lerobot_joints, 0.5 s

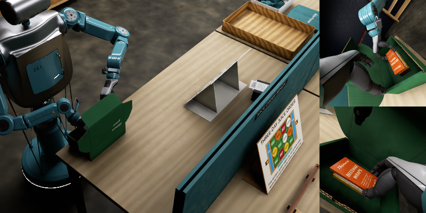R joints 41 22 -63 104 12 -76 69, 473 -33 860, 1 19 -98, 100 1 1, 53, tips 15 11 125, 22 78 126, 4 79 125. L joints 52 48 -56 115 65 -50 -27, 479 112 975, 37 -9 -93, -21 96 -17, 78, tips 15 0 124, 21 -93 125, 4 -93 126. Torso joints 347. Base. Camera 1457 -766 2300, -42 56 -71, 77 64 4
{"right_j1.pos": 40.9, "right_j2.pos": 21.9, "right_j3.pos": -62.8, "right_j4.pos": 104.4, "right_j5.pos": 11.5, "right_j6.pos": -75.7, "right_j7.pos": 69.3, "right_grip.pos": 55, "right_thumb_x.pos": 14.5, "right_thumb_y.pos": 11.2, "right_thumb_z.pos": 124.6, "right_index_x.pos": 21.6, "right_index_y.pos": 78.2, "right_index_z.pos": 125.6, "right_middle_x.pos": 4.3, "right_middle_y.pos": 79.3, "right_middle_z.pos": 124.8, "left_j1.pos": 51.8, "left_j2.pos": 47.9, "left_j3.pos": -56.1, "left_j4.pos": 115.1, "left_j5.pos": 65.0, "left_j6.pos": -49.6, "left_j7.pos": -26.7, "left_grip.pos": 81, "left_thumb_x.pos": 15.3, "left_thumb_y.pos": -0.1, "left_thumb_z.pos": 124.5, "left_index_x.pos": 21.2, "left_index_y.pos": -93.1, "left_index_z.pos": 125.4, "left_middle_x.pos": 4.4, "left_middle_y.pos": -93.2, "left_middle_z.pos": 125.6, "t1.pos": 346.7, "forward.pos": 0.0, "left.pos": 0.0, "turn_left.pos": 0.0}

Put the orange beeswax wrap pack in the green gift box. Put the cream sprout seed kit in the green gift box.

{"right_j1.pos": 40.9, "right_j2.pos": 21.9, "right_j3.pos": -62.8, "right_j4.pos": 104.4, "right_j5.pos": 11.5, "right_j6.pos": -75.7, "right_j7.pos": 69.3, "right_grip.pos": 63, "right_thumb_x.pos": 14.2, "right_thumb_y.pos": 6.9, "right_thumb_z.pos": 124.7, "right_index_x.pos": 21.4, "right_index_y.pos": 83.0, "right_index_z.pos": 125.7, "right_middle_x.pos": 4.3, "right_middle_y.pos": 83.1, "right_middle_z.pos": 124.5, "left_j1.pos": 51.8, "left_j2.pos": 47.9, "left_j3.pos": -56.1, "left_j4.pos": 115.1, "left_j5.pos": 65.0, "left_j6.pos": -49.6, "left_j7.pos": -26.7, "left_grip.pos": 81, "left_thumb_x.pos": 15.3, "left_thumb_y.pos": -0.2, "left_thumb_z.pos": 124.5, "left_index_x.pos": 21.2, "left_index_y.pos": -93.3, "left_index_z.pos": 125.4, "left_middle_x.pos": 4.4, "left_middle_y.pos": -93.9, "left_middle_z.pos": 125.5, "t1.pos": 346.7, "forward.pos": 0.0, "left.pos": 0.1, "turn_left.pos": 0.0}
